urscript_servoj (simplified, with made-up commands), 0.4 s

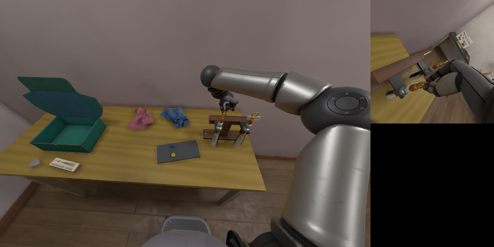R joints 127 24 53 85 -84 -98 126, 543 -156 311, 0 0 -100, 20 -98 0, 0, tips 12 31 105, 13 46 106, 6 37 59, -8 34 52. Torso joints 844. Base. Camera 129 3 694, 65 3 -76, 5 -100 0
servoj([2.2168, 0.4170, 0.9184, 1.4849, -1.4646, -1.7042, 2.1936])
rq_move(255)
set_thumb([0.012, 0.031, 0.105])
set_index([0.013, 0.046, 0.106])
set_middle([0.006, 0.037, 0.059])
set_ring([-0.008, 0.034, 0.052])
set_torso([0.844])
set_base([0.000, 0.000, 0.0000])

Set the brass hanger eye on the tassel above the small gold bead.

servoj([2.2028, 0.3842, 0.9111, 1.4276, -1.4207, -1.7420, 2.2536])
rq_move(254)
set_thumb([0.013, 0.032, 0.104])
set_index([0.014, 0.044, 0.105])
set_middle([0.006, 0.037, 0.060])
set_ring([-0.008, 0.034, 0.053])
